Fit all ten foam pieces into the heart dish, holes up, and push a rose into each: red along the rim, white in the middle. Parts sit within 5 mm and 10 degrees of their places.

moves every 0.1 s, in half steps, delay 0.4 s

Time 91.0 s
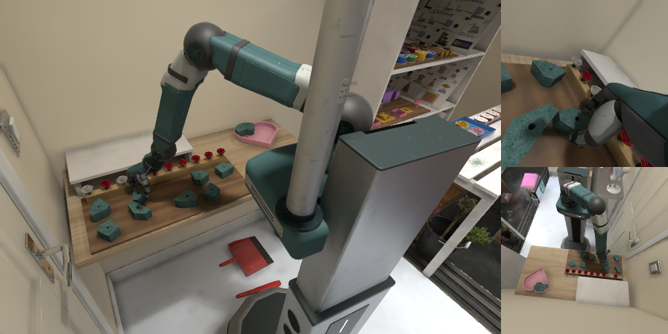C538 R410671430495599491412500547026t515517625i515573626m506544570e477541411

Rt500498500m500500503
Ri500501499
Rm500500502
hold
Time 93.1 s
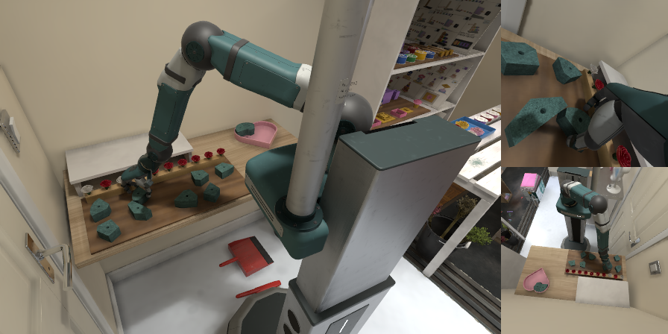C538 R410671428501600509402500521038t515510625i515584625m506543574e477540408

Rt500510500i500488500
Rt500502500i501500500
Rt500500499i501498500m500500499
Rm500500498
R503502503503498499500t500502499i500495499m500500497
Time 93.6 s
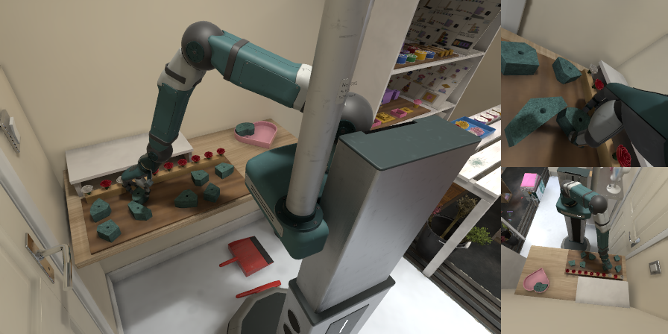C538 R410671428501600508402500521026t515518625i515574625m506543574e477540408

R509504511507494498500t501503500
R512504514511488497500
R512502514513484498500i500498500m500500499
R510502509515482499500
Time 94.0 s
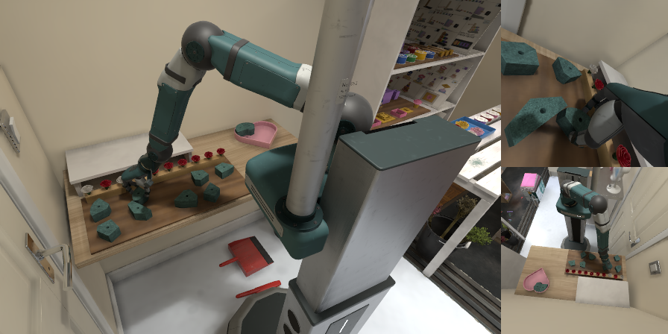C538 R410671428501600509402500521027t515517624i515574626m506543573e477540408

R505502504513484498500
R502502501509488499500
hold
hold
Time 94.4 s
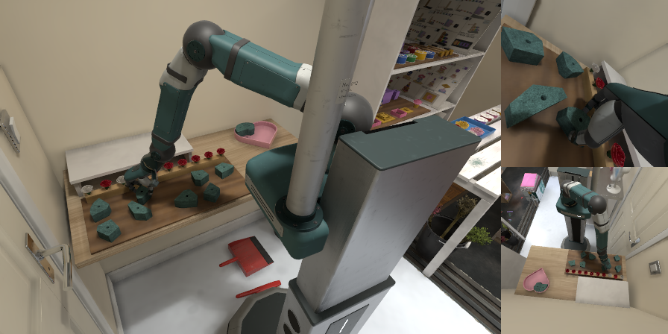C538 R412671431502599517401500512025t516518624i515573625m506543571e477540409

hold
R500500500504494499500
R500500500506492500500
R500494500496506501500
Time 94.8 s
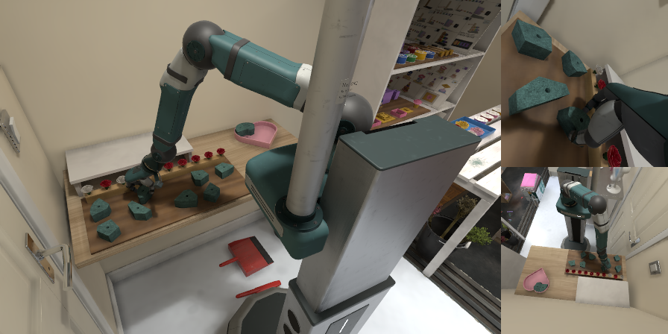C538 R412671431501597522400500505025t516518624i515573625m506543570e477540409

R499484502483522501500
R499468504480526502500
R501454504485520501500
R501438503
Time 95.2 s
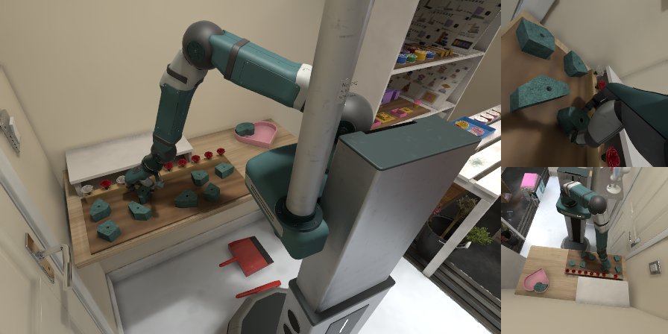C538 R412671431501597523400500504025t516518624i515572625m506543570e477539409

R503428505497504501500
R519428525500506500500
R541440551500512500500
R564464581498520499500
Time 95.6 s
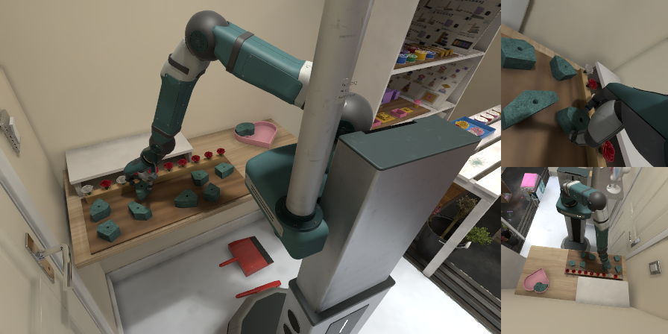C538 R412662431502599512402500518024t516518624i515572625m506543570e480532409

R579486603498526499500t499502500i500497500
R586498613500528500500
R589500615501528498500t499503500
R589500615501528498500i500497500
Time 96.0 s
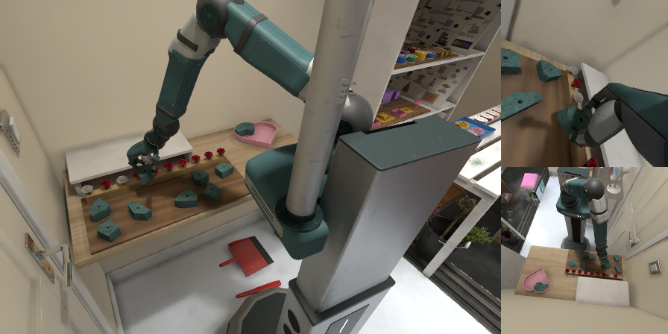C538 R420650440503599512403500526024t516519624i515572625m506543570e487521412

R589500616500528500500t500504500
R591500617502528501500
R593500618501528498500
R591500615501528498500
